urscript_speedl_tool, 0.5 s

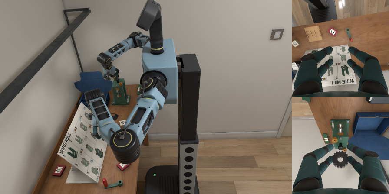R -305 779 1332, 2 87 50, -100 0 4, 31, tips 18 -24 131, 19 24 131, -19 26 131, -19 -26 131. L -269 756 748, 1 100 0, -20 0 -98, 37, tips 19 27 131, 19 -26 131, -19 -26 131, -19 26 131. Base. Camera 1897, -5 59 80, 100 8 0

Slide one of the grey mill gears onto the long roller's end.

speedl(in_tool([0.102, 0.000, 0.183, 0.00, 0.00, 0.00]), a=5) # right
rq_move(183) # right
set_thumb([0.000, 0.000, 0.000]) # right
set_index([0.000, 0.000, 0.000]) # right
set_middle([0.000, -0.002, -0.002]) # right
set_ring([0.000, 0.002, -0.002]) # right
speedl(in_tool([0.000, 0.000, 0.000, 0.00, 0.00, 0.00]), a=5) # left
rq_move(170) # left
set_thumb([0.000, 0.000, 0.000]) # left
set_index([0.000, 0.000, 0.000]) # left
set_middle([0.000, 0.000, 0.000]) # left
set_ring([0.000, 0.000, 0.000]) # left
set_base([0.000, 0.000, 0.000])
